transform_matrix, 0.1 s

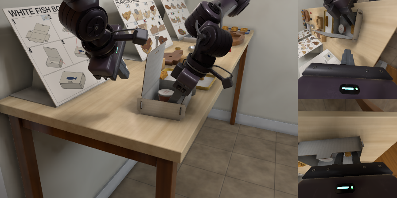R 400 -18 29, 47 -6 -88, 14 99 0, 24. L 511 57 134, -15 -70 -70, 5 71 -71, 0. Base. Camera 337 664 342, 16 -90 -40, -98 -19 2
right matrix: -0.873 0.138 0.468 0.400 0.122 0.990 -0.064 -0.018 -0.472 0.001 -0.882 0.029; gripper: 0.024
left matrix: -0.988 0.048 -0.146 0.511 0.137 0.705 -0.696 0.057 0.069 -0.707 -0.703 0.134; gripper: 0.000
base: 0.000 0.000 0.000

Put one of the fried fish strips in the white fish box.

right matrix: -0.874 0.139 0.465 0.399 0.123 0.990 -0.064 -0.019 -0.470 0.001 -0.883 0.028; gripper: 0.018
left matrix: -0.988 0.048 -0.146 0.511 0.137 0.706 -0.695 0.057 0.070 -0.707 -0.704 0.134
